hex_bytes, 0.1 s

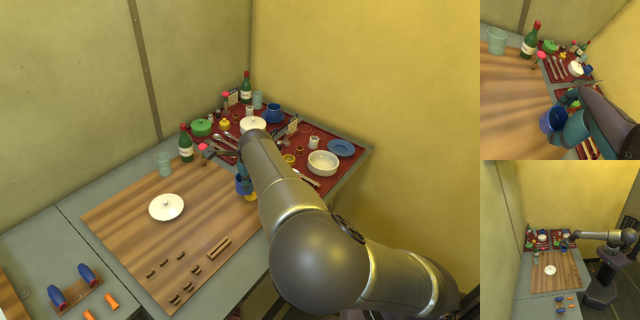R 19 609 603, 0 100 0, -2 0 100, 49, tips 15 12 124, 24 76 125, 6 75 125, -10 41 57, -22 41 51. Base. Camera 707, 0 67 74, 100 -1 0

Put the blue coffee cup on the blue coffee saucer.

6FE8AC7E9800800800A4C7F37F77FF800800800800800800800800800800800800800800800
